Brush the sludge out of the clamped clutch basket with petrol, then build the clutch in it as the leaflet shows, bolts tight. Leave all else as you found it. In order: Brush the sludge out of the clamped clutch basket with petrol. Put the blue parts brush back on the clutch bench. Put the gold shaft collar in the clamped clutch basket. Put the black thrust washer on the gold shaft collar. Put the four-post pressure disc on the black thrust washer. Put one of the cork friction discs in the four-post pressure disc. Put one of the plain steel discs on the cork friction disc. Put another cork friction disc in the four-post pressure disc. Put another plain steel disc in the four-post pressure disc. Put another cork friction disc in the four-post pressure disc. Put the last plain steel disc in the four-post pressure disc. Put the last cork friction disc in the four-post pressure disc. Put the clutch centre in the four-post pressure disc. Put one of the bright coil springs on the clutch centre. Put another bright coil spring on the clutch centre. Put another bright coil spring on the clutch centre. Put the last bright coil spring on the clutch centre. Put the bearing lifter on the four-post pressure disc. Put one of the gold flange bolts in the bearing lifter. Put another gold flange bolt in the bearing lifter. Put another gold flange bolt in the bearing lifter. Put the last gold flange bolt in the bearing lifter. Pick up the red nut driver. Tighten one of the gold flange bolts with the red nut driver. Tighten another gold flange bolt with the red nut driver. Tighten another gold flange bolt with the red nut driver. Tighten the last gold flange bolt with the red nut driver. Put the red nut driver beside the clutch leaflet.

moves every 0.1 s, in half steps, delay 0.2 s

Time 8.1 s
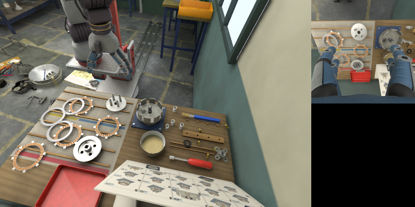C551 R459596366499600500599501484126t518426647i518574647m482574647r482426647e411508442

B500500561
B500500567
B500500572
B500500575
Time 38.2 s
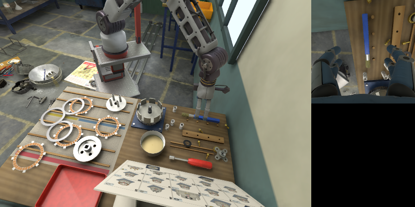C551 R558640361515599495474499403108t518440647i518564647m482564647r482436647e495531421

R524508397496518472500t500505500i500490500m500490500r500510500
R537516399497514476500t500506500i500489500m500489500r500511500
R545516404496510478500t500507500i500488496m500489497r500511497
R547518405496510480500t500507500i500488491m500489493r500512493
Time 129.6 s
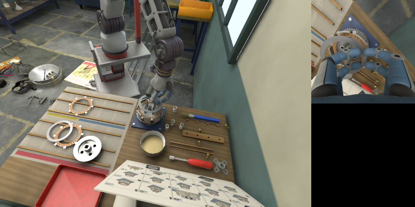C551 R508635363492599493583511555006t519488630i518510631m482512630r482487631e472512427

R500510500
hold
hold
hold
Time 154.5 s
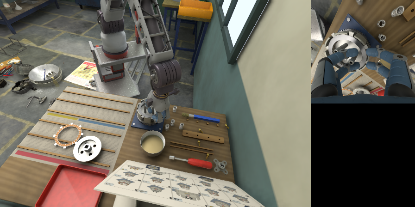C551 R505639347493599509553512416016t519483630i518515630m482515630r482484630e473525410

R500488500r500500501
R500492500t500501500i500501500m500501500
Rr500501500
hold
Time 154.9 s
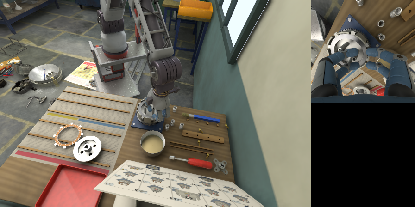C551 R505637347493599509553512416016t519483631i518515630m482515630r482483631e472524411

Rt500501500
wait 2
R485484498499494498500t500496500i500504500m500504500r500496500
R467468495499486498500t500494500i500506500m500506500r500494500
R436470489499482496500
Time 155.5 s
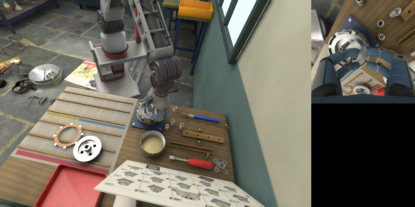C551 R505636347493599509554512416015t519484631i518515630m482516630r482484631e472524412

R410486485499480496500
R395494483499478496500
R393500484499480498500
R392502482498482499500
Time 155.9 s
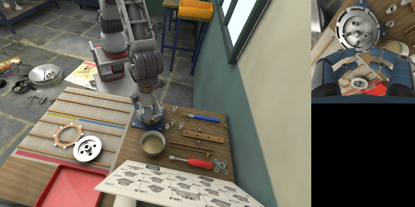C551 R492631345495600508563509423026t519479631i518521630m482521630r482479631e465519414

R393506484498482499500
R393508484498484499500
R393510484499484498500
R395512483499484498500
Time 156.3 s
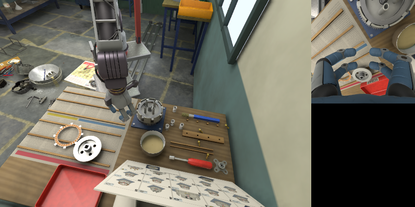C551 R466632341496600506575507434027t519478631i518521630m482522631r482478631e453516413

R395516483498484499500
R395516483498484499500
R393518484498484499500
R395520485498482499500
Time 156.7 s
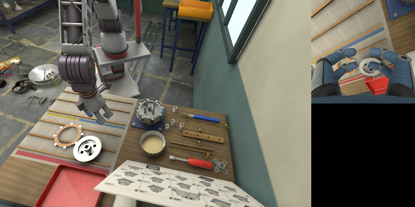C551 R443635338497600504583504444027t519478631i518521630m482522631r482478631e442516411

R395524485498482499500
R397528482498482501500
R399532484498482501500
R404540486498482499500
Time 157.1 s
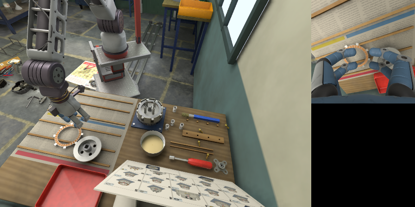C551 R420639334499600503589502455027t519478631i518521630m482522631r482478631e431519408

R413546488498480499500
R443546490498484499500
R472540496498490499500
R489526499498494501500
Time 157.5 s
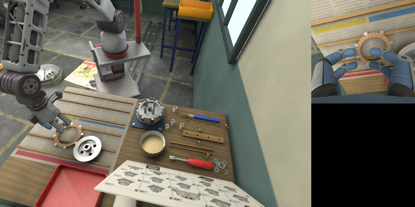C551 R401648331500600501595500469027t519478631i518521630m482522631r482478631e419526402

R496512499
hold
hold
hold
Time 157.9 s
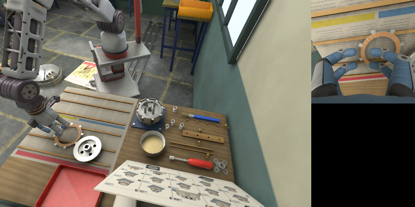C551 R398653331500600500596500472027t519478631i518521630m482522631r482478631e416530400

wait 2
R499512502
R499526504498498501500
R499530502
R501526502
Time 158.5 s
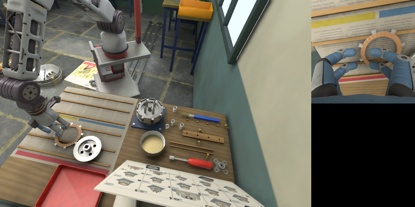C551 R398655331500600500596500472027t519478631i518521630m482522631r482478631e416530400

R500518500
R500506500
hold
hold
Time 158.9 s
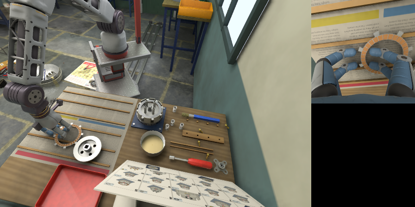C551 R398660331500600500596500473027t519478631i518521630m482522631r482478631e416533398

Rt500504500i500499500m500498500r500502500
Rt500507500i500495500m500495500r500505500
Rr500505500
Ri500495500m500495500r500505500
Rt500502500i500495500m500495500r500505500
